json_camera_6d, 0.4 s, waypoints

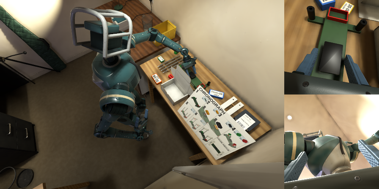R 2 142 949, 12 -86 -49, 53 -37 77, 110. L 433 -177 1187, 41 86 30, -88 46 -10, 57. Base. Camera 1896, -13 -47 -87
{"right": {"position": [0.002, 0.142, 0.949], "rotation": [0.842, 0.349, -0.411, 0.526, -0.367, 0.767], "gripper": 0.110}, "left": {"position": [0.433, -0.177, 1.187], "rotation": [0.226, 0.221, -0.949, -0.884, 0.456, -0.104], "gripper": 0.057}, "base": [0.000, 0.000, 0.000]}

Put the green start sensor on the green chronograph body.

{"right": {"position": [0.002, 0.142, 0.949], "rotation": [0.842, 0.349, -0.411, 0.527, -0.367, 0.767], "gripper": 0.110}, "left": {"position": [0.415, -0.214, 1.157], "rotation": [0.249, 0.203, -0.947, -0.868, 0.480, -0.126], "gripper": 0.057}, "base": [0.000, 0.000, 0.000]}
